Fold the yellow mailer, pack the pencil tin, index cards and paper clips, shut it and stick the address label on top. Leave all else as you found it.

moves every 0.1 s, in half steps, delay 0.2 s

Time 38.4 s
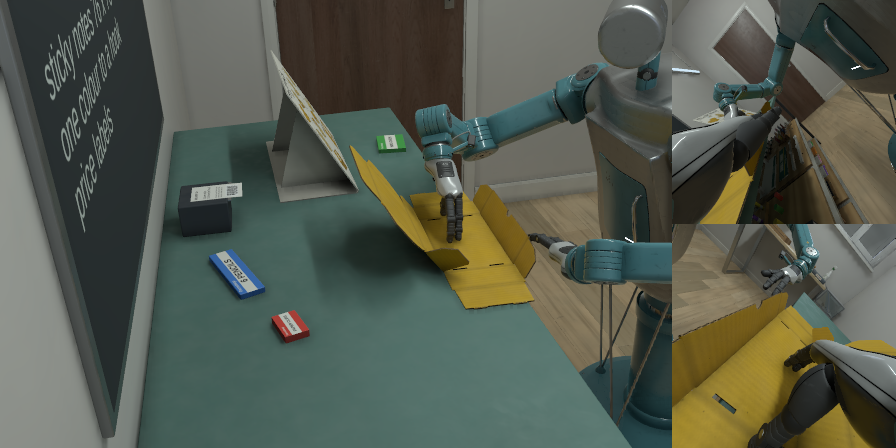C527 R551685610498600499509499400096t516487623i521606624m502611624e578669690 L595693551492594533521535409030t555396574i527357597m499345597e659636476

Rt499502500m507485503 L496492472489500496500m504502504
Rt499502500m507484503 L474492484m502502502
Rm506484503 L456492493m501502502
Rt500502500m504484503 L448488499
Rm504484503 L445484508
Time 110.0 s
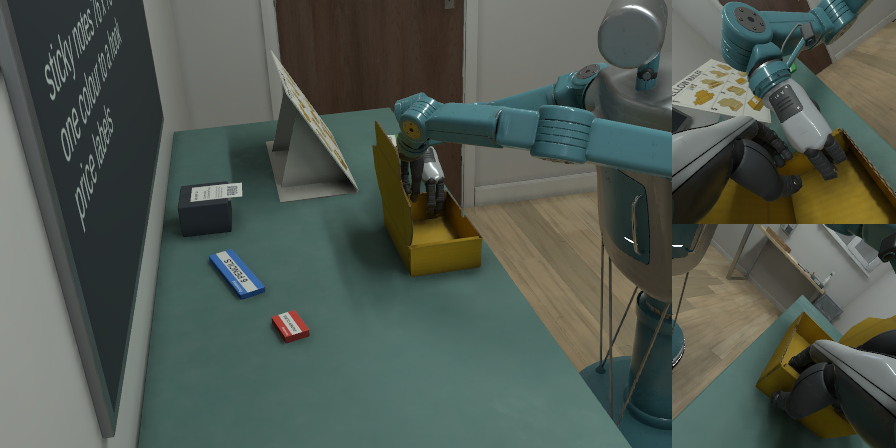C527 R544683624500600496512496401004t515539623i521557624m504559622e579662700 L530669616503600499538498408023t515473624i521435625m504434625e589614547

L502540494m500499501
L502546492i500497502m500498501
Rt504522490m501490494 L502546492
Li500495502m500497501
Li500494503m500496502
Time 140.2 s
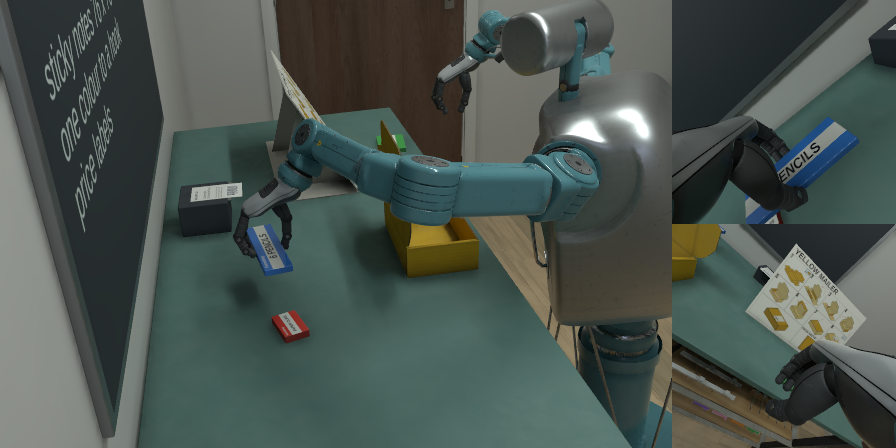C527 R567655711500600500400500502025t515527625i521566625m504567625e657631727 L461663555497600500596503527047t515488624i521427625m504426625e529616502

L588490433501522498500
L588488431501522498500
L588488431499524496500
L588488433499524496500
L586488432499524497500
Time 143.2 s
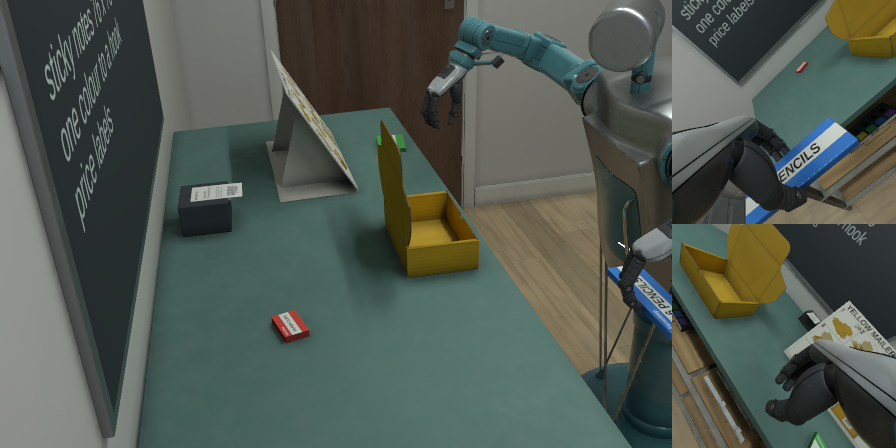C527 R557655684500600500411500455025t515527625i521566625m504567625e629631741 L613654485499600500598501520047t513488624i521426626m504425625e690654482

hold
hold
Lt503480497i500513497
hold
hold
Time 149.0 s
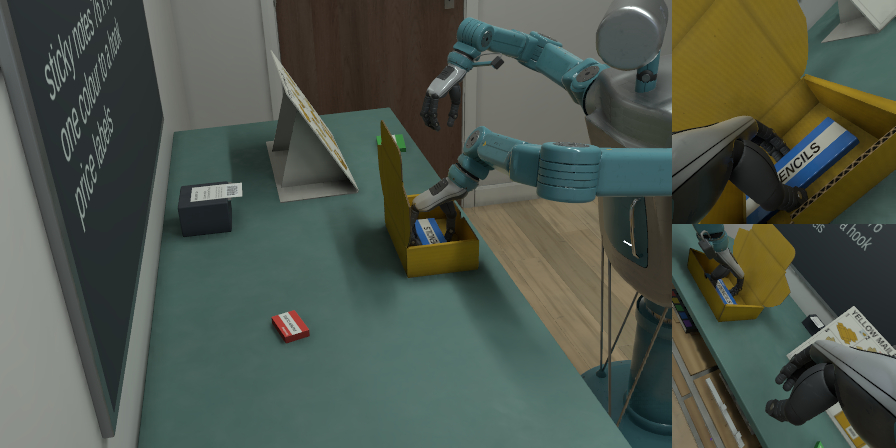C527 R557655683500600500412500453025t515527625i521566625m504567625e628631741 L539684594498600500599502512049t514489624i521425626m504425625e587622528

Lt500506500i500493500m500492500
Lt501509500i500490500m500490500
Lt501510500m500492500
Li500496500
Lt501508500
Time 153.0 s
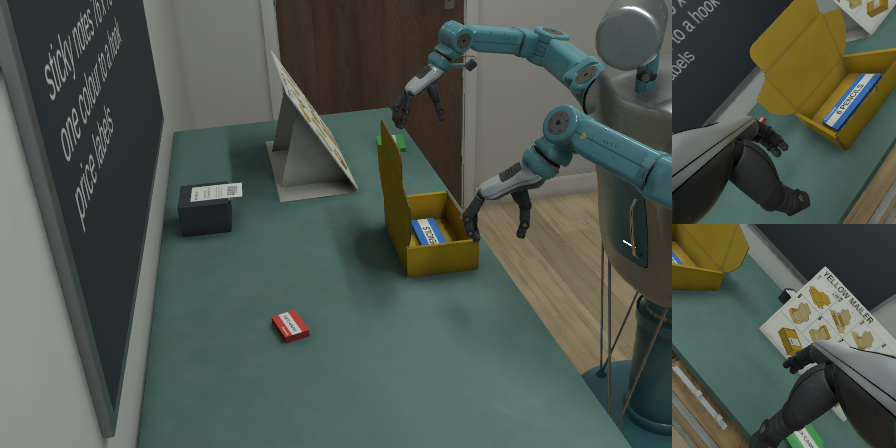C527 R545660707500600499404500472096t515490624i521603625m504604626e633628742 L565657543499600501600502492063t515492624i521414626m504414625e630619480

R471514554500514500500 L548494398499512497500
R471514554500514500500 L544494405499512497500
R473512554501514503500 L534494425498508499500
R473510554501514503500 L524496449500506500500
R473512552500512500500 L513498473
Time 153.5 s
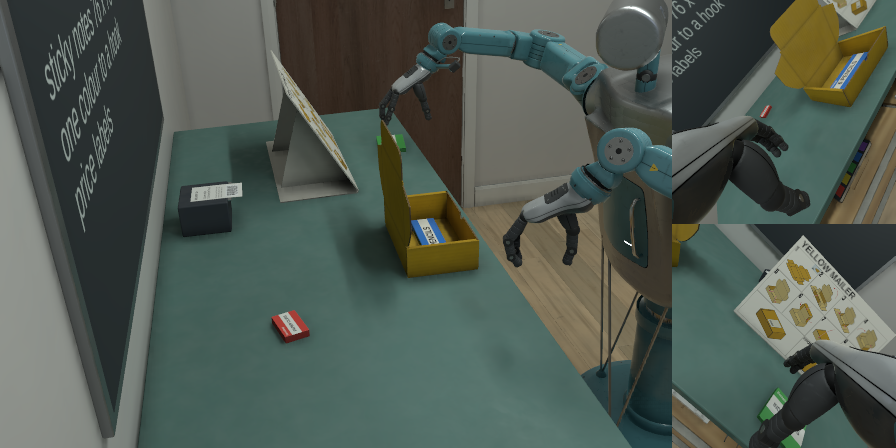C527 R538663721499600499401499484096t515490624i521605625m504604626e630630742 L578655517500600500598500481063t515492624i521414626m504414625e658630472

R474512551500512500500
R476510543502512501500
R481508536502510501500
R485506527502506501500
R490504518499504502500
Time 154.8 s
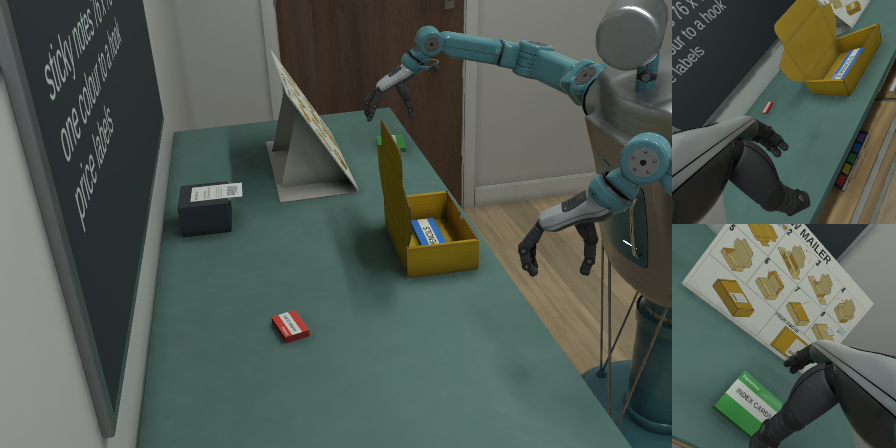C527 R529667738498600500400498499096t515490624i521605625m504604626e624635740 L581655510500600500598500478063t515492624i521414626m504414625e664633472

hold
hold
R501522498
R501544498
R501556498503502499500
R501554498
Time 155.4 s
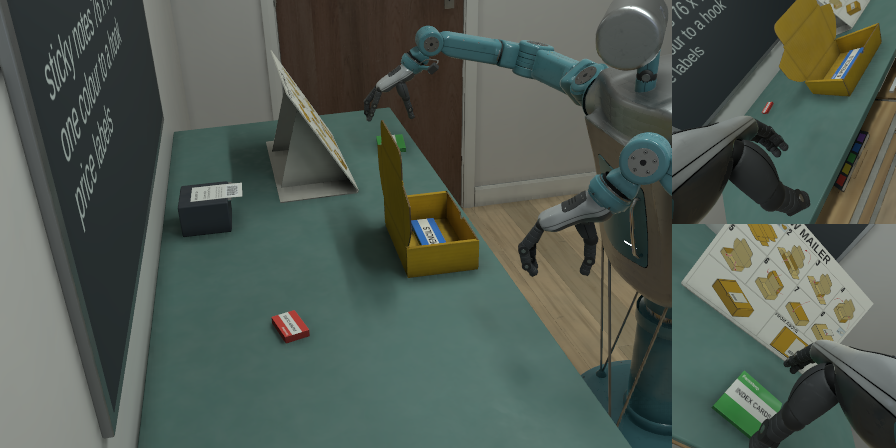C527 R528668739498600500400498499096t515490624i521605625m504604626e624635740 L581655510500600500598500478063t515492624i521414626m504414625e664633472

R500554500
R500550500
R500540500
R500524500
R500512500
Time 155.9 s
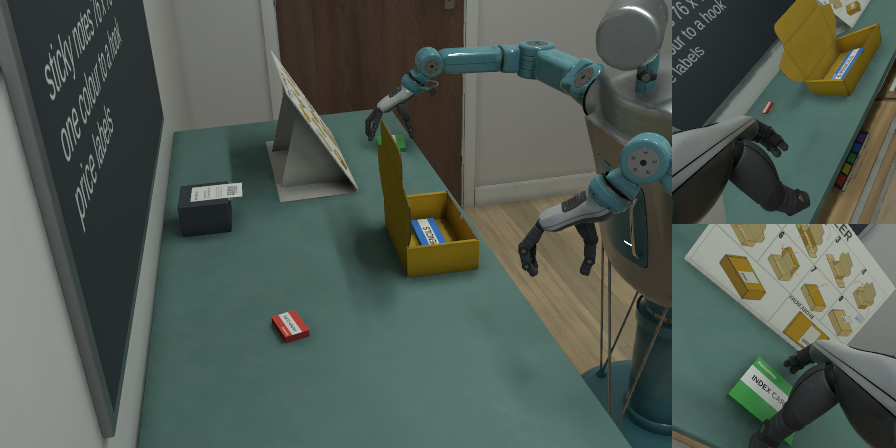C527 R529682738498600501400498499096t515490624i521605625m504604626e625635741 L581655510500600500598500478063t515492624i521414626m504414625e664633472

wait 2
Rt500505501i500497501m500498500
Rt500507501i500495501m500496500
Rt500507501
Rt500506500i500496500m500496500
Rt500505500i500496500m500496500
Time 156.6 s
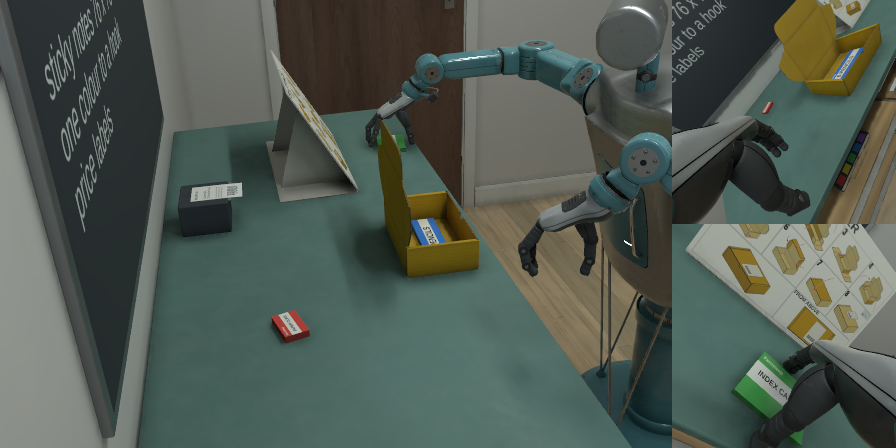C527 R529686738498600501400498499095t515493624i521602625m504603626e626636741 L581655510500600500598500478063t515492624i521414626m504414625e664633472

Rt500505500i500496500m500496500
Rt500506500i500496500m500495500
Rt500506500i500497500m500495500
Rt500507501i500497500m500495500
Rt500507501i500497500m500495500
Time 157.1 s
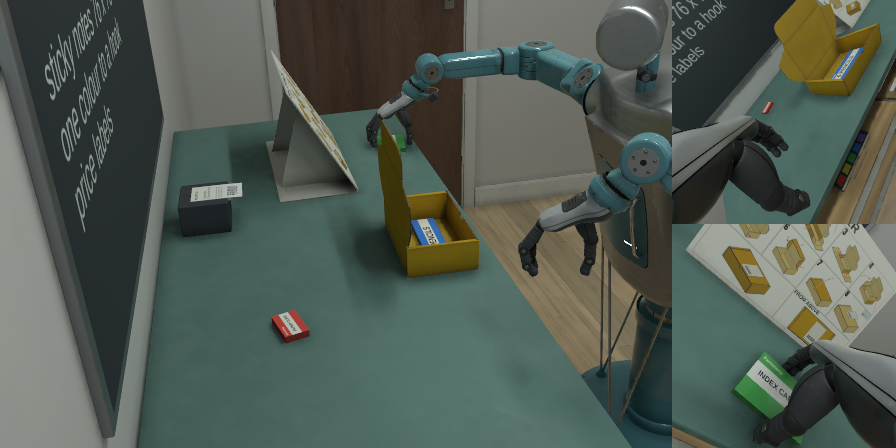C527 R529685738498600501400498499082t515498624i521595626m504597625e625636741 L581655510500600500598500478063t515492624i521414626m504414625e664633472

Ri500497500m500495500
Rt500505500i500496500m500495500
Rm500495500
Rt500499500i500496500m500501500
Rt500504500i500499500m500499500
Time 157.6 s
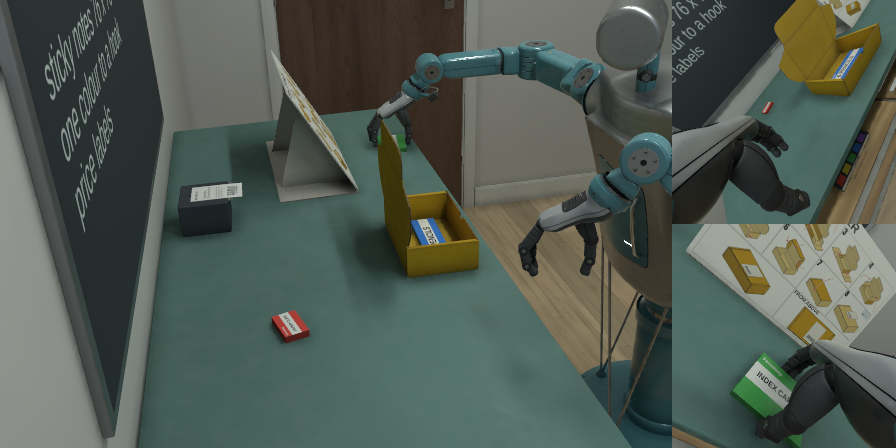C527 R529685738499600501400499499072t515503624i521590626m504590625e625636741 L581655510500600500598500478063t515492624i521414626m504414625e664633472

Rt501512500i500495500m500497499
Rt501519500i500491500m500494499
Rt501520499i500490500m500494499
Rt501521499i500488500m500492500
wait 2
R500484500m500492499
R500460500
R499428497
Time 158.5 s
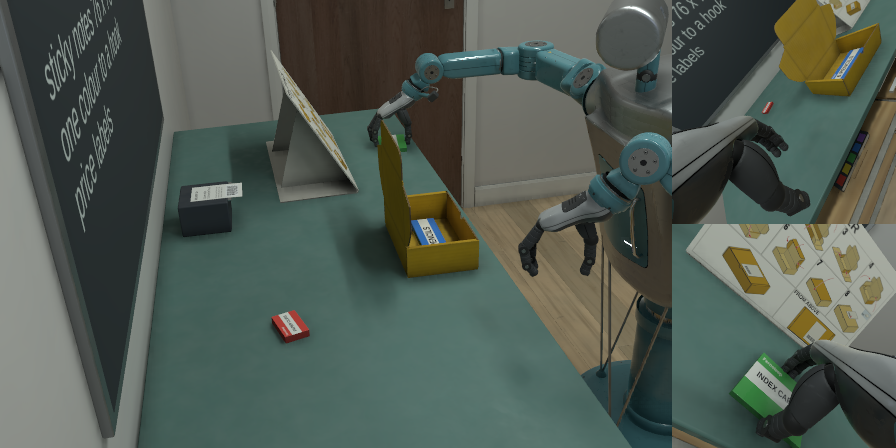C527 R529685738499600501400499499069t515504624i521588626m504588625e625636741 L581655510500600500598500478063t515492624i521414626m504414625e664633472

R502412488
R504424461500498500500
R504450432
R506474408500498500500
R508488392500498500500
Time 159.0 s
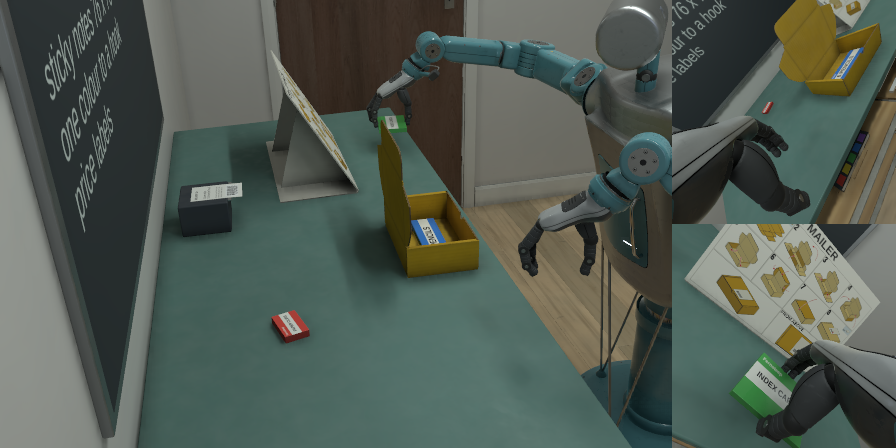C527 R529669735498600501400498499069t515504624i521588626m504588625e625635741 L581655510500600500598500478063t515492624i521414626m504414625e664633472

R510494386498496499500
R511494384498496499500
R509494383
R509494383500496500500e444528477
R508496385
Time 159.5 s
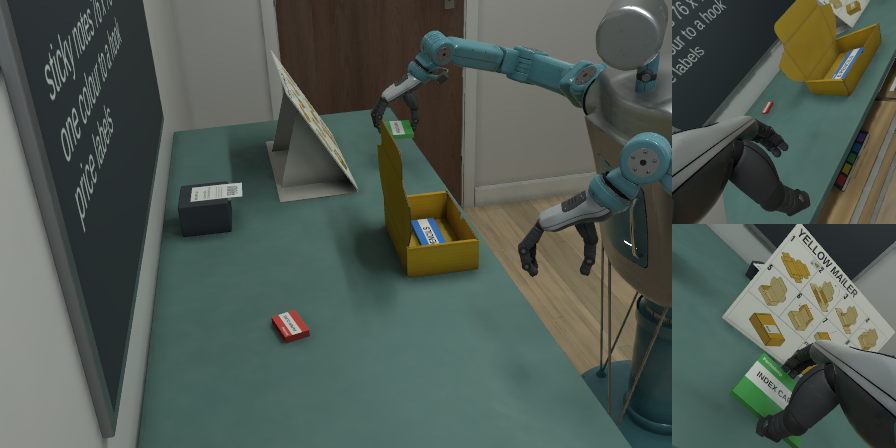C527 R531665707498600500400498497069t515504624i521588626m504588625e619639739 L581655510500600500598500478063t515492624i521414626m504414625e664633472

R510494386500496500500
R511494384 L500500500
R511496384498496499500
R509496383
R508496385501496498500
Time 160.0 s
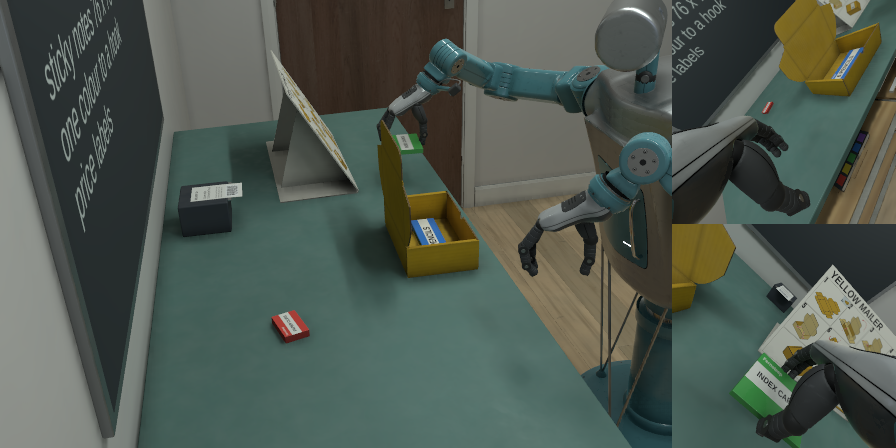C527 R534663674498600501400498494069t515504624i521588626m504588625e597648726 L581655510500600500598500478063t515492624i521414626m504414625e664633472

R509494383
R509494383500496500500e434488421
R511494384e444464430
R510494386498496499500e451456428
R510494386e455454421
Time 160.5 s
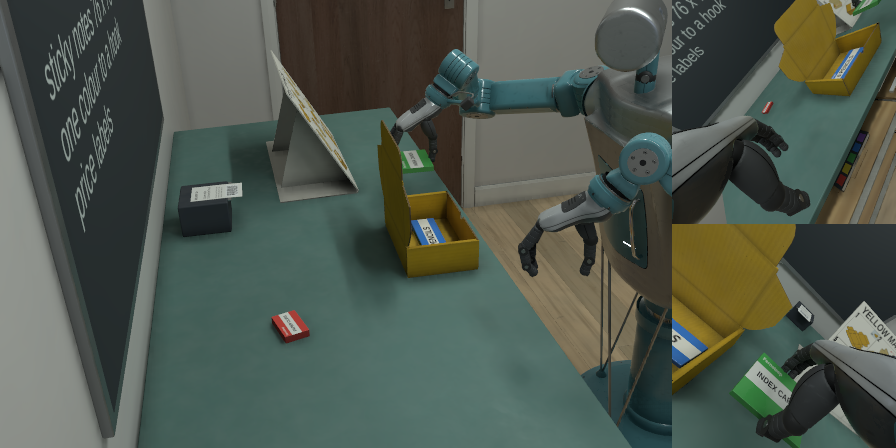C527 R536662647498600501400499491069t515504624i521588626m504588625e582649710 L581655510500600500598500478063t515492624i521414626m504414625e664633472

R511496384498496499500e461452417
R510496386e466456412
R508494394499496502500e473470410
R507494416
R505496443
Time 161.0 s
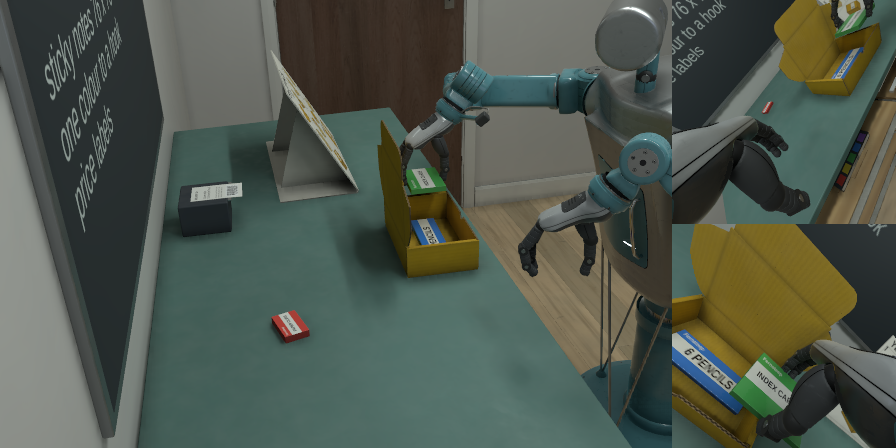C527 R538661617499600500401499489069t515504624i521588626m504588625e570637688 L581655510500600500598500478063t515492624i521414626m504414625e664633472

R503498471
hold
hold
hold
R498528499
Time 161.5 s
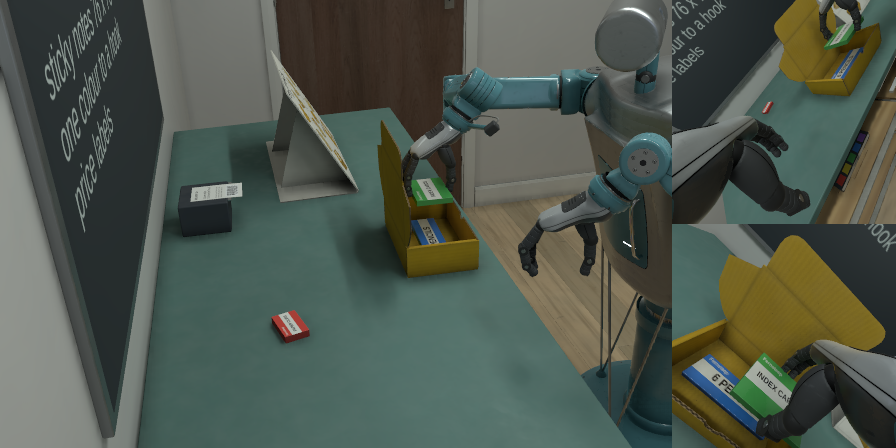C527 R539660603498600500401498488069t515504624i521588626m504588625e568635676 L581655510500600500598500478063t515492624i521414626m504414625e664633472

R494556498
R494570500
R494566500
R496552501
R496536501
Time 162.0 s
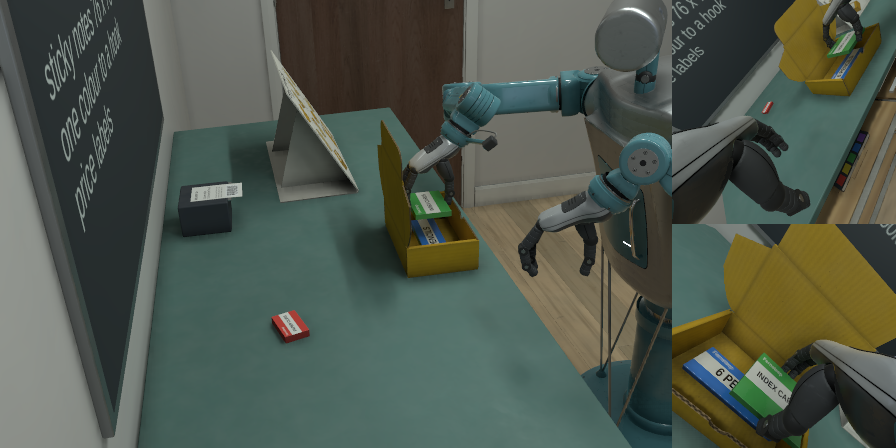C527 R538670603498600500401498487069t515504624i521588626m504588625e568641677 L581655510500600500598500478063t515492624i521414626m504414625e664633472

R497526501e503510505
R498524499e501506503
R498522499e501506503
R498520499
R500510500
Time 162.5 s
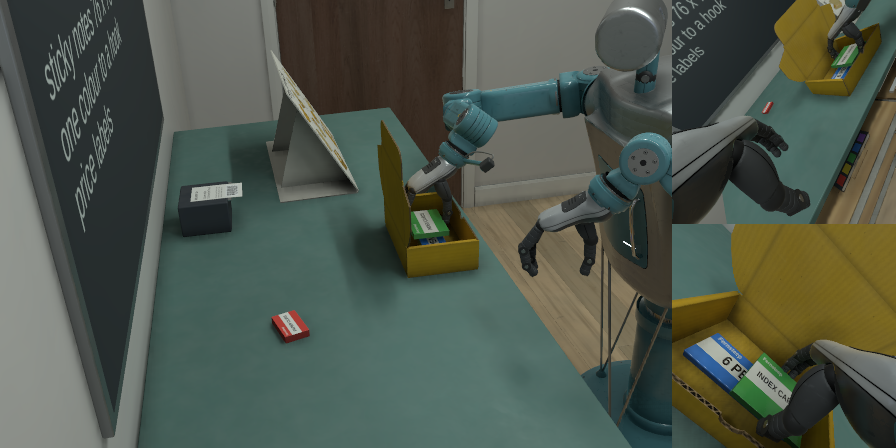C527 R538680603498600500401498487069t515504624i521588626m504588625e569646679 L581655510500600500598500478063t515492624i521414626m504414625e664633472

R500506500
Rt500521499m501492499
R500506500
hold
Rt500510500i500494500m500496500
Rt501500500i499500500m499500500
Rt500499500i500501500m500501500
Rt500499500i500502500m500502500
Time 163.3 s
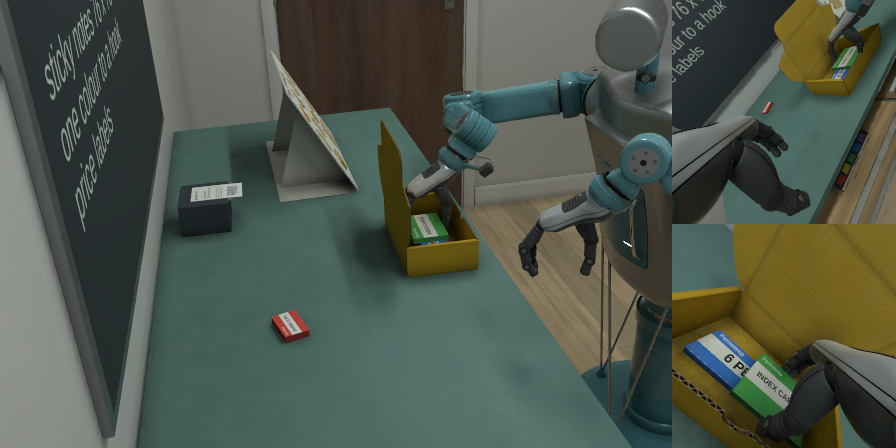C527 R537682603498600500401498488069t515504624i521588626m505588625e569647679 L581655510500600500598500478063t515492624i521414626m504414625e664633472

Rt500499500i500502500m500502500
Rt500498500i500503500m500503500
Rt500493500i500507500m500507500
Rt500494500
Rt500497500
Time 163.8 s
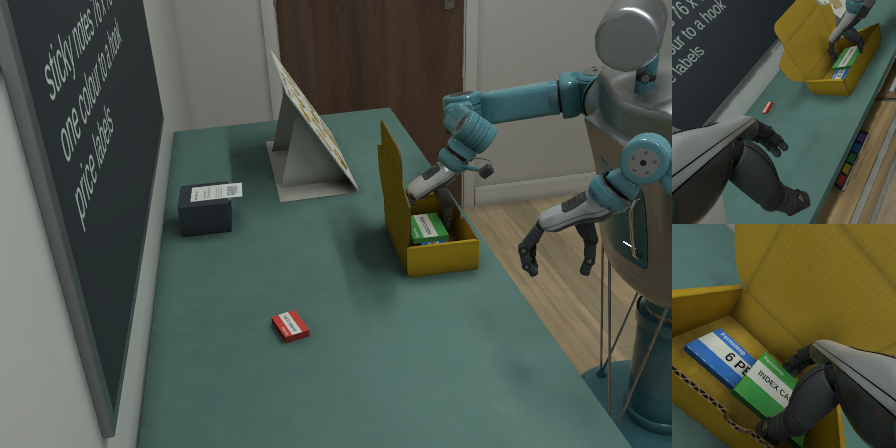C527 R537682603498600500401498487076t515501624i521592626m504592625e569647679 L581655510500600500598500478063t515492624i521414626m504414625e664633472

hold
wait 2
R500494500
R502480501
R504464499
R506450500
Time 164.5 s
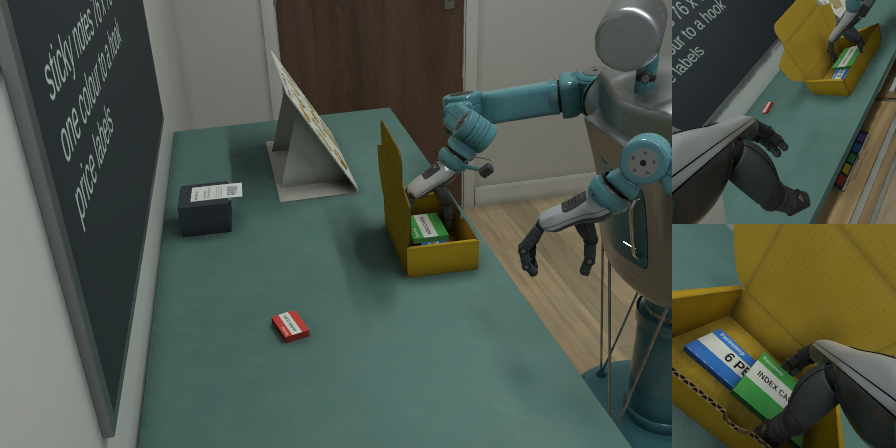C527 R537681603498600500401498488086t515496624i521597626m504597625e569647679 L581655510500600500598500478063t515492624i521414626m504414625e664633472

R506438500
R506424500
R508422500
R508430502e498448493
R504452501e501454498
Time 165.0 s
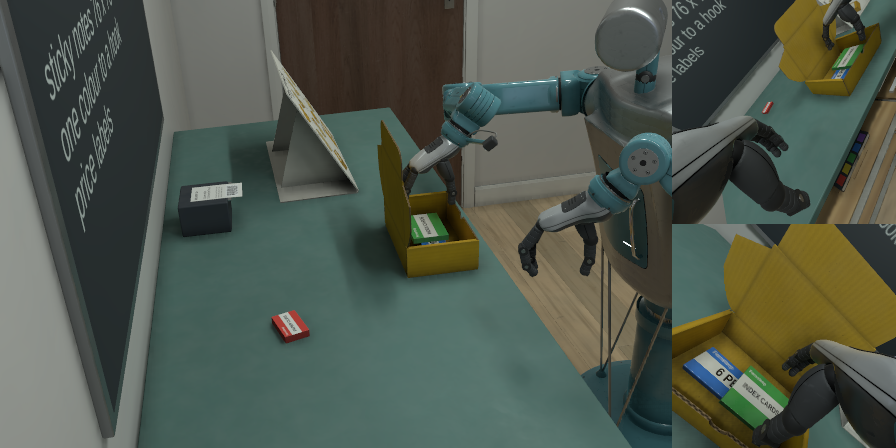C527 R539666603498600500401498487086t515496624i521597626m504597625e568640677 L581655510500600500598500478063t515492624i521414626m504414625e664633472

R502478501
hold
R500500500
hold
hold
hold
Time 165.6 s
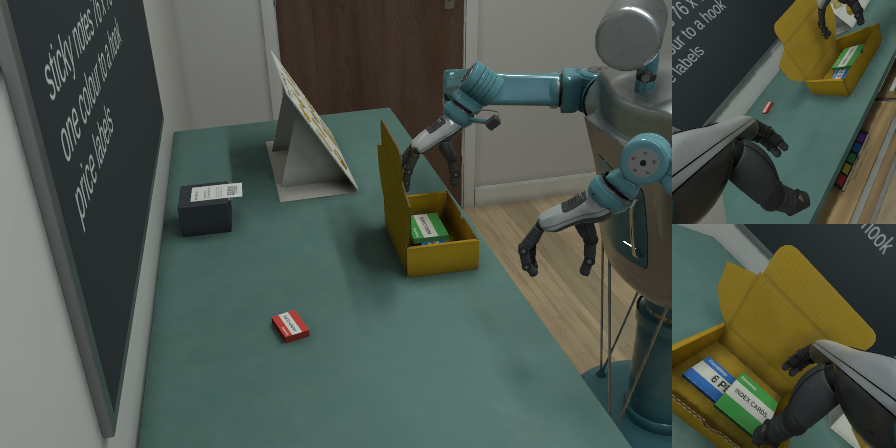C527 R540657603498600500401498487086t515496624i521597626m504597625e568632677 L581655510500600500598500478063t515492624i521414626m504414625e664633472

R503500518500498500500 Lt500504500i500496500m500496500
R508500540500494500500
R515498574501492498500
R521496596501488498500
R525496608501486498500
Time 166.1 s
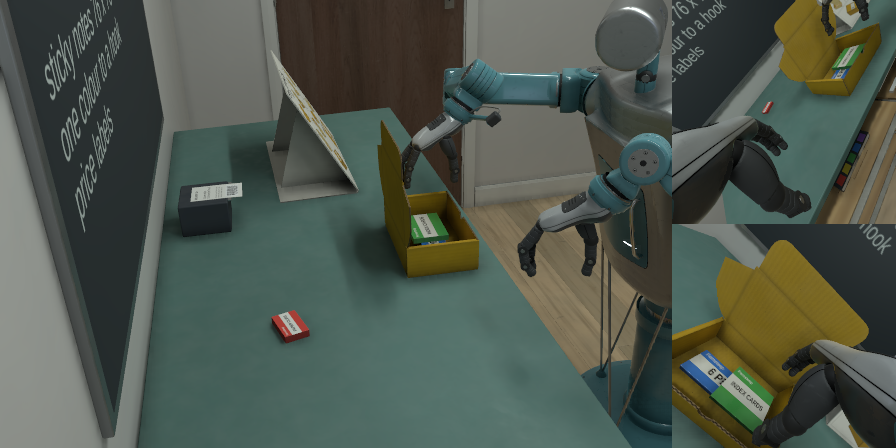C527 R541657609498600500401498485086t515496624i521597626m504597625e568633681 L581655510500600500598500478070t515495624i521411626m504410625e664633472

R526498613501486498500e552506617
R526496613501486498500
R524496612501486498500
R524496612501486498500
R525496615501486498500
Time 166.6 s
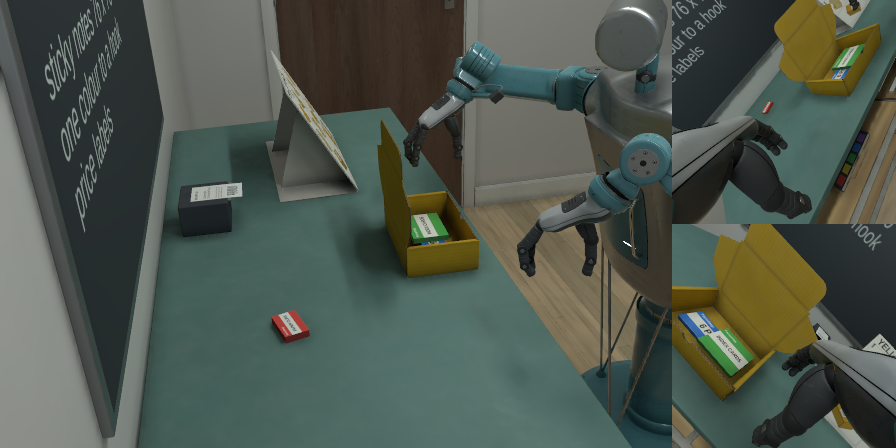C527 R548656637499600500404499473086t515496624i521597626m504597625e580635709 L581655510500600500598500478071t515496624i521410626m504410625e664633472

R526496613501486498500
R526496613503486499500
R525496610503486499500
R522496605501486498500
R518498583501490498500
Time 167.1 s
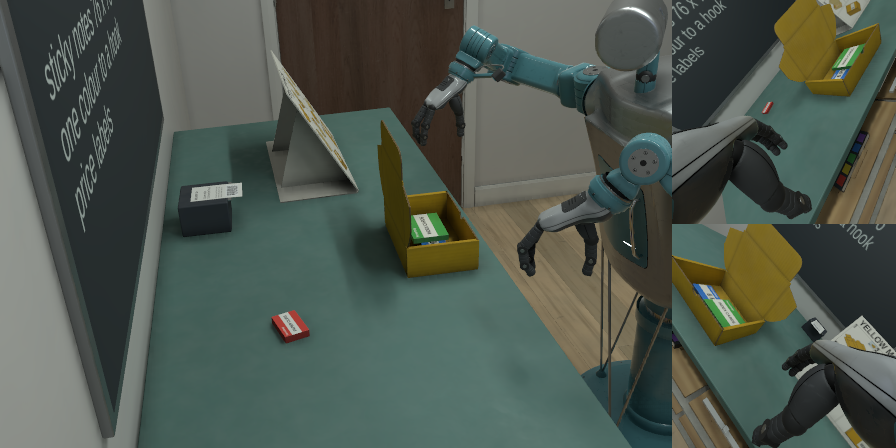C527 R554655667499600500408499460086t515496624i521597626m504597625e607636734 L581655510500600500598500478071t515496624i521410626m504410625e664633472

R512498556501494498500
R506500529
hold
hold
hold
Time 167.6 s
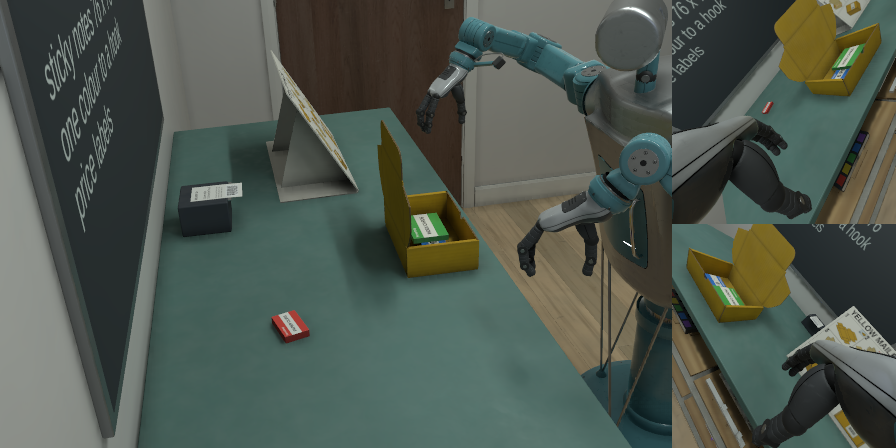C527 R558655683500600500411500454086t515496624i521597626m504597625e628632741 L581655510500600500598500478071t515496624i521410626m504410625e664633472

B504500500
B516501501
B532502503
B545502504
B550502505
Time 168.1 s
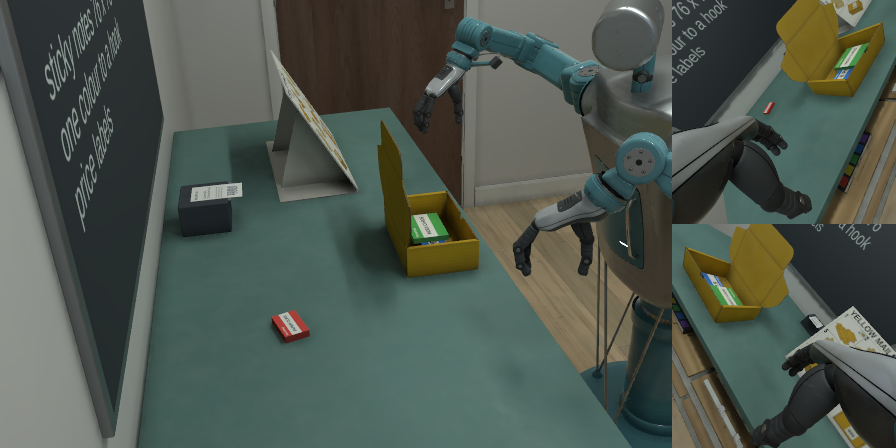C527 R551654681500600500411500454086t515496624i521597626m504597625e620632740 L575654508499600500598501479071t515496624i521410626m504410625e658633471

B549502504
B541502504
B527501503
B511500501
hold
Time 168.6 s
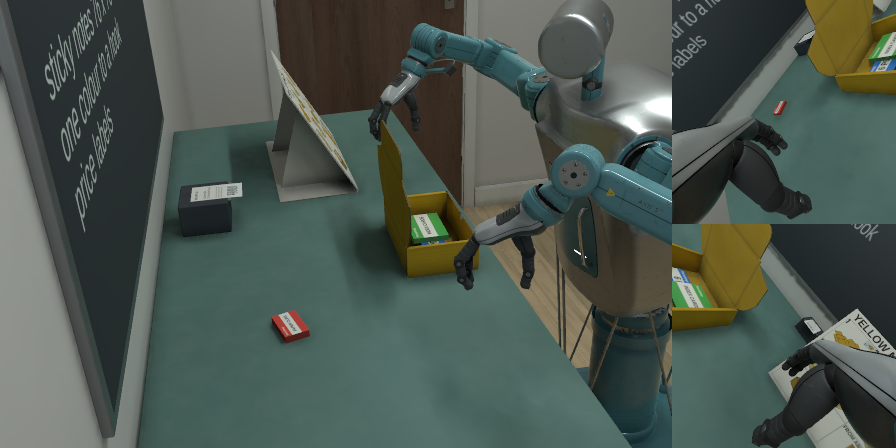C527 R527655675501600500412501453086t515496624i521597626m504597625e598632735 L553655502500600500598500480071t515496624i521410626m504410625e639633467

hold
hold
hold
hold
hold
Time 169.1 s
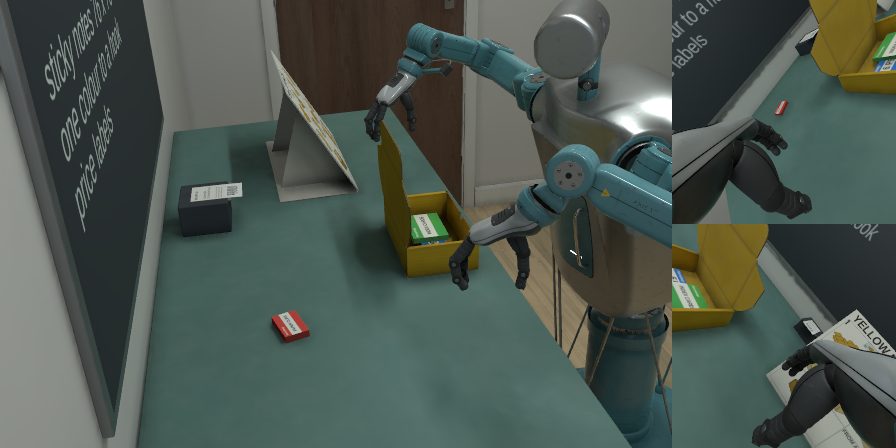C527 R527655675501600500412501453086t515496624i521597626m504597625e595632735 L553655502500600500598500480071t515496624i521410626m504410625e637633467

L482502505500496500500
L462506509500492500500
L436510518500486500500
L416514522500482500500
L402514526499480502500
L395516528499478502500
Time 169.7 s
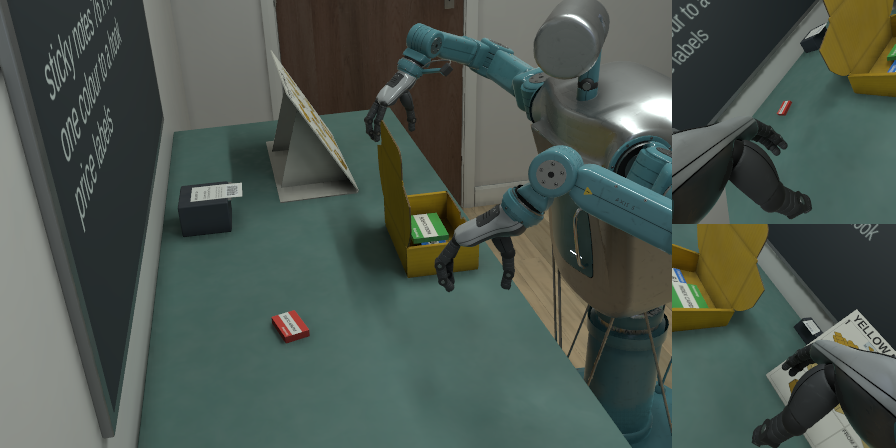C527 R527655675500600500412501453086t515496624i521597626m504597625e595632735 L545656504500600500599500486071t515496624i521410626m504410625e629630466

L395516528499476502500e397472527
L395514528499476502500
L395512528499478504500
L395516528499478504500
L393516528499476502500
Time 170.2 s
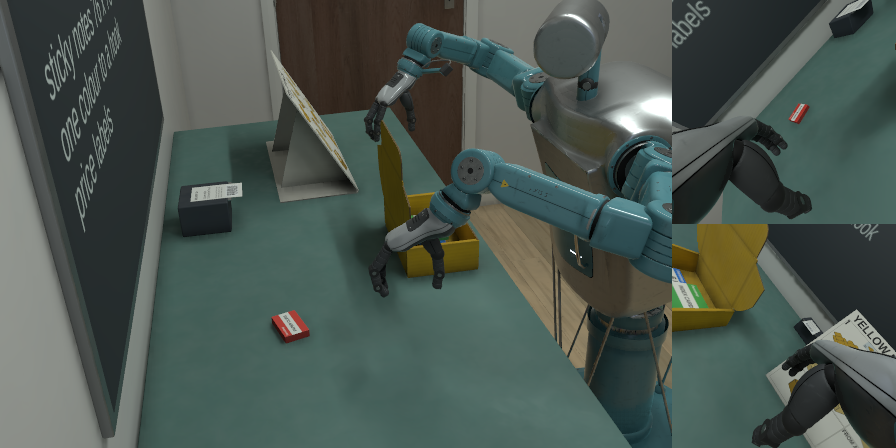C527 R526655675500600501412501453086t515496624i521597626m504597625e595632735 L519660511500600500600500505071t515496624i521410626m504410625e603624472

L395516528499476502500e409494564
L395514528499478502500e412492573
L396514526499478504500e416498581
L398514525499478504500e420502590
L404514525499478504500
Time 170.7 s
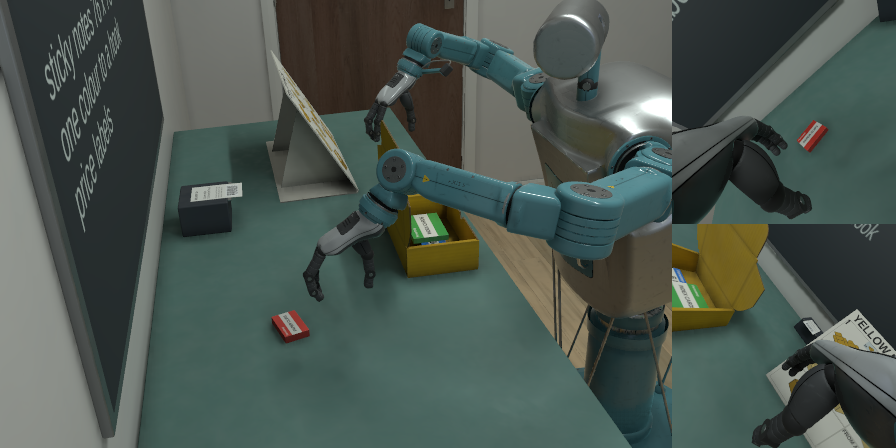C527 R526655675501600501412501453086t515496624i521597626m504597625e595632735 L491664519499600500597501525071t515496624i521410626m504410625e579622488

L423512520499482502500
L448508513499488502500
L474504504
hold
L498498499
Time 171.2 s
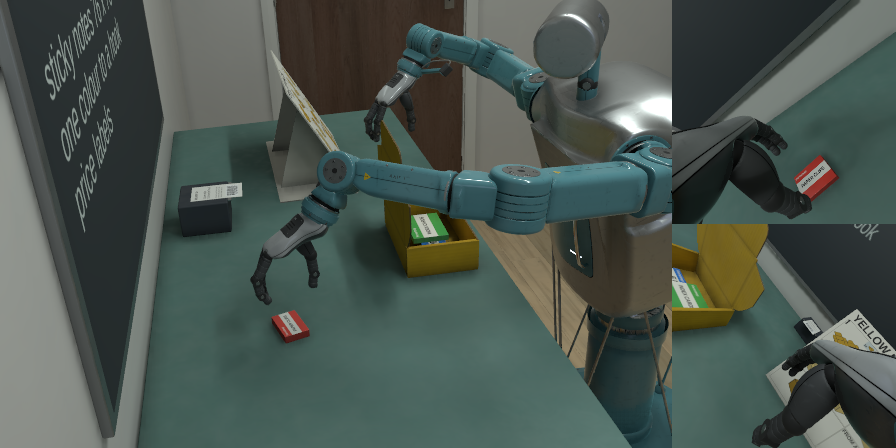C527 R526655675501600500412501453086t515496624i521597626m504597625e595632735 L469667525499600500591501541071t515496624i521410626m504410625e561624511

hold
hold
hold
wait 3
L503522499
L505544497
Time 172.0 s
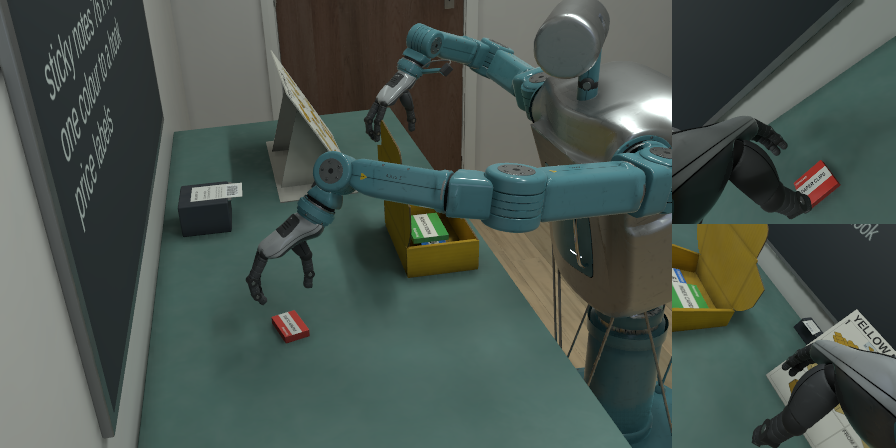C527 R526655675500600500412501453086t515496624i521597626m504597625e595632735 L469667525498600499591502541071t515496624i521410626m504410625e561624511

L505556497500502500500
L504554499
L502552501
L500550500
L500540500
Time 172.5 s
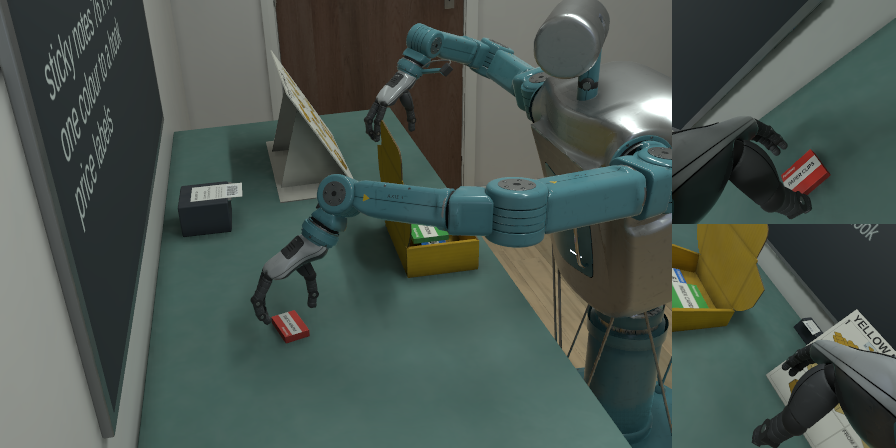C527 R527655675500600500412501453086t515496624i521597626m504597625e595632735 L470678524498600499591502541071t515496624i521410626m504410625e562629509

L500526500
L500512500
hold
hold
Lt500494500i500504500m500505500
hold
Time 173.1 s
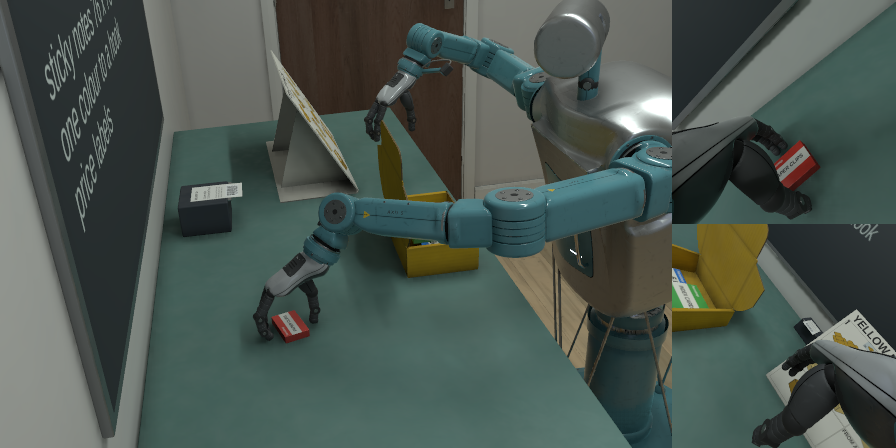C527 R527655675500600500412501453086t515496624i521597626m504597625e595632735 L470685524498600499591502541071t515496624i521410626m504410625e562633509

Lm500505500
Lt501494500i500504500m500505500
Li500504500m500505500
Lt501494501i500504500m500505500
Lt500494501i500504500m500505500
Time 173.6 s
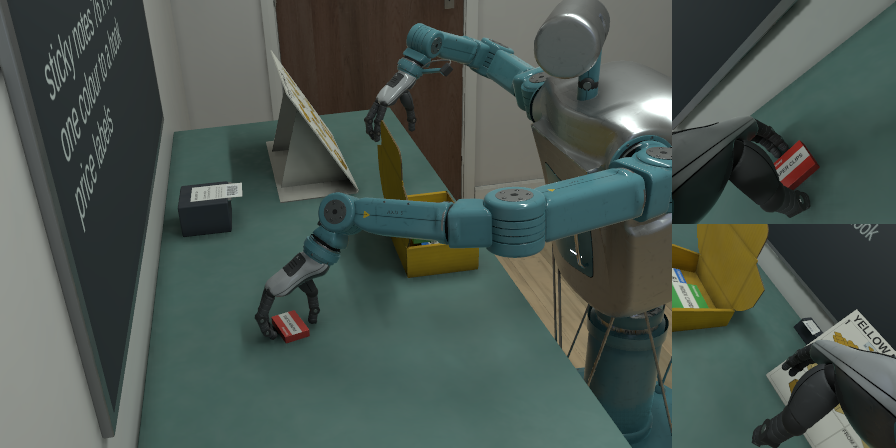C527 R527655675500600500412501453086t515496624i521597626m504597625e595632735 L470685525498600499591502541062t515493624i521416626m504417625e562633509

Lt500494500i500504500m500505500
Lt500496500i500505500m500505500
Lt500496500i500505500m500505500
Lt500495500i500506500m500505500
Li500506500m500505500
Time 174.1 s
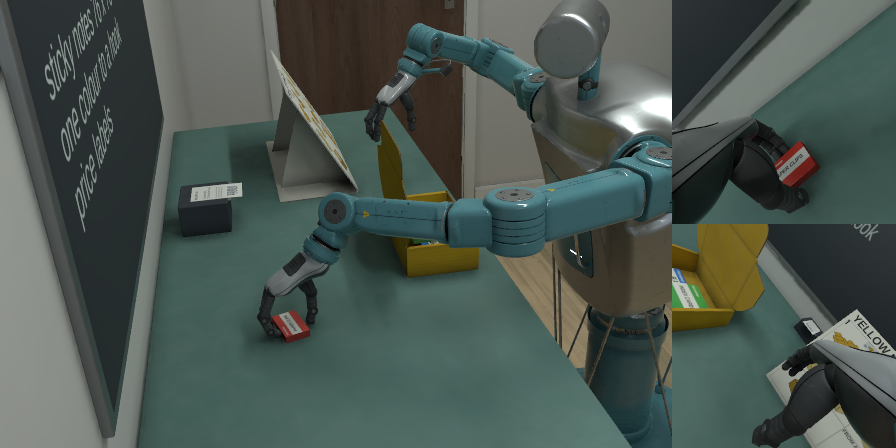C527 R527655675500600500412501453086t515496624i521597626m504597625e595632735 L470685525498600500591502541051t515490625i521423626m504425626e562633509

Li500506500m500505500
Lt500495500i500506500m500506500
Lt501494500i500506500m500506500
Lt501498500i500502500m500501500
Lt501491499i500505498m500502498
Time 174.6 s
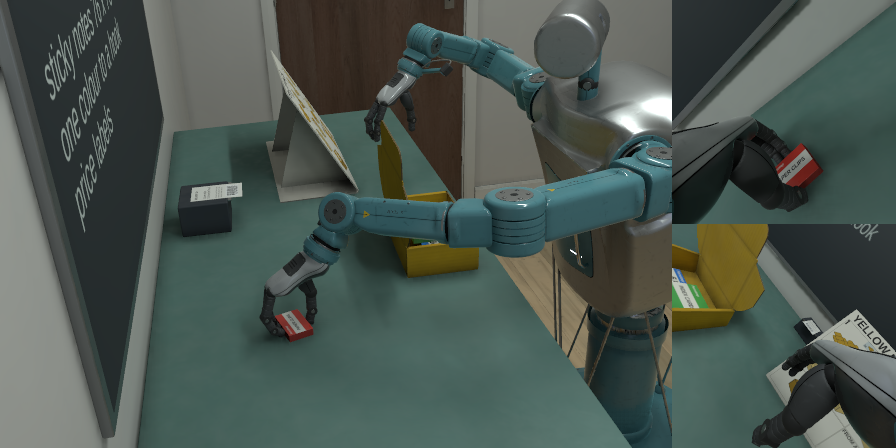C527 R527655675500600500412501453086t515496624i521597626m504597625e595632735 L470685525498600500591502541043t515488625i521430626m504431626e562633509

Lt501483498i500509497m500504498
Lt501478497i500512497m500506498
Li499511497
Lt502478497i499512497m500507498
hold
hold
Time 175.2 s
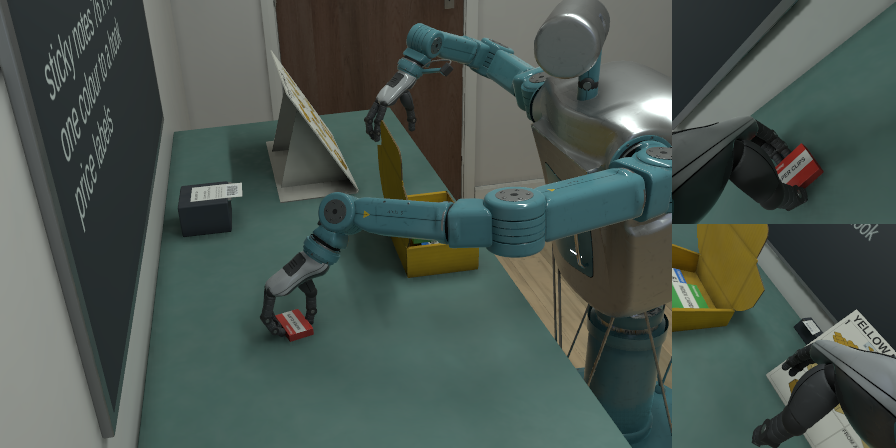C527 R527655675500600500412501453086t515496624i521597626m504597625e595632735 L470685525498600500591502541040t515487624i521432625m504432625e562633509

L499484497e500484500
L501462498
L503428499
L513410498500504500500
L536420490498508499500
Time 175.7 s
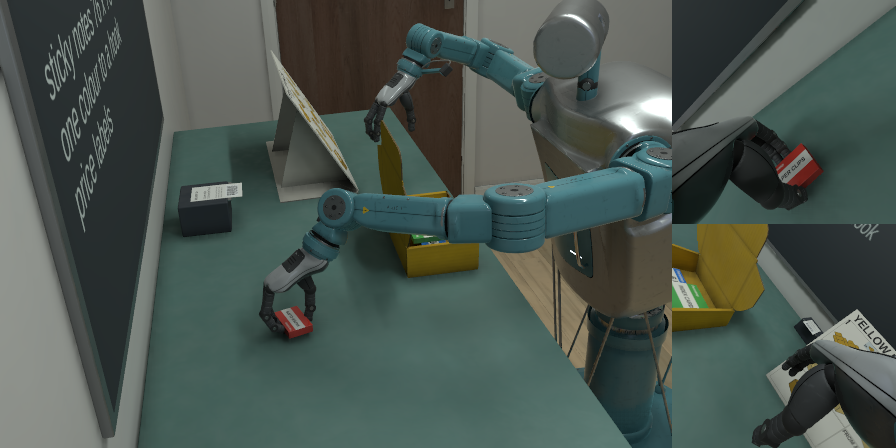C527 R526655675501600500412501453086t515496624i521597626m504597625e595632735 L470682524498600499591502541040t515487625i521432625m504432625e562630509

L564442482500514500500
L589466475501518498500e567474412
L605478472501522498500
L612484470501524498500
L614484470501524496500
